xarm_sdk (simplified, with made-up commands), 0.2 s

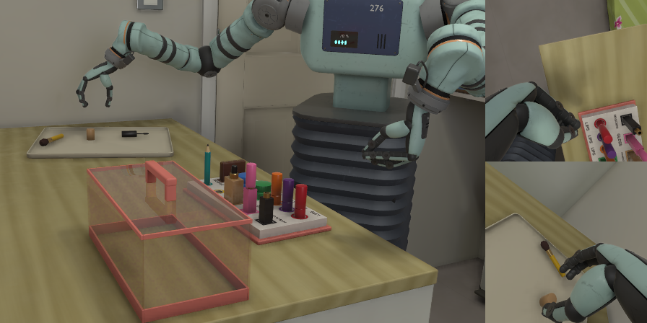R 250 -659 913, 0 1 -100, 41 -91 -1, 45, tips 13 10 104, 20 68 106, 5 68 105. L 621 115 957, -9 -88 -47, -4 -47 88, 0, tips 10 -34 103, 18 -38 104, 3 -42 105. Base. Camera 1553 234 1195, -91 -33 -27, -35 94 4
right.set_servo_cartesian([249.9, -659.0, 912.8, -179.7, -0.4, 24.2])
right.set_gripper_position(478)
right.move_thumb(12.9, 10.4, 104.4)
right.move_index(20.2, 68.4, 105.6)
right.move_middle(5.3, 68.4, 105.0)
left.set_servo_cartesian([620.6, 115.2, 957.0, 118.1, 0.4, -6.0])
left.set_gripper_position(0)
left.move_thumb(9.8, -33.9, 103.1)
left.move_index(18.3, -38.3, 104.1)
left.move_middle(3.2, -41.6, 105.2)
base.move(0.0, 0.0, 0.0)

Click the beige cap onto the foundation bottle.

right.set_servo_cartesian([230.4, -687.9, 900.8, -180.1, -0.2, 22.7])
right.set_gripper_position(482)
right.move_thumb(13.1, 10.5, 104.4)
right.move_index(20.2, 68.0, 104.8)
right.move_middle(5.2, 68.5, 104.9)
left.set_servo_cartesian([620.8, 115.3, 957.0, 118.1, 0.4, -6.0])
left.move_thumb(10.9, -35.9, 102.5)
left.move_index(18.9, -40.5, 104.2)
left.move_middle(3.4, -40.8, 104.4)
base.move(0.2, 0.0, 0.0)
